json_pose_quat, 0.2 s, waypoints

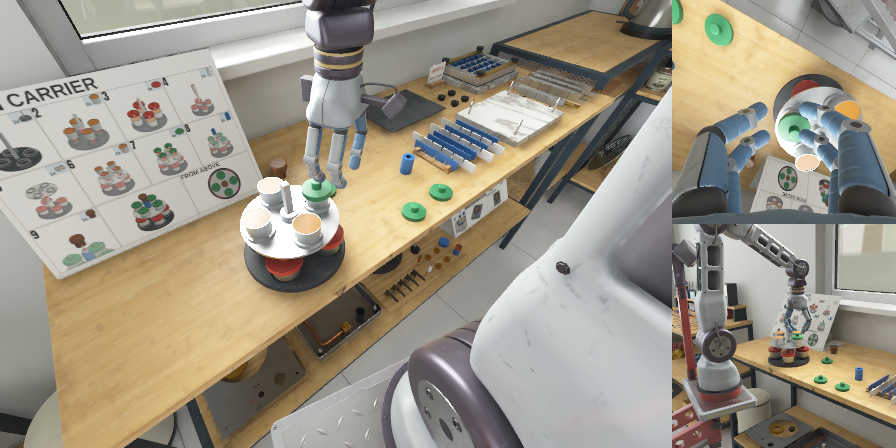R 658 4 171, 0 0 -100, -66 75 0, 35, tips 19 -26 147, 18 25 146, -18 26 147, -18 -26 147. Base. Camera 304 159 462, 62 -26 -74, -39 -92 0
{"arm": {"position": [0.658, 0.004, 0.171], "rotation": [0.002, -0.356, 0.935, 0.000], "gripper": 0.035, "thumb": [0.019, -0.026, 0.147], "index": [0.018, 0.025, 0.146], "middle": [-0.018, 0.026, 0.147], "ring": [-0.018, -0.026, 0.147]}, "base": [0.000, 0.000, 0.000]}

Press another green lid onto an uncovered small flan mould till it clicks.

{"arm": {"position": [0.656, -0.045, 0.167], "rotation": [0.000, -0.296, 0.955, -0.001], "thumb": [0.019, -0.025, 0.146]}}
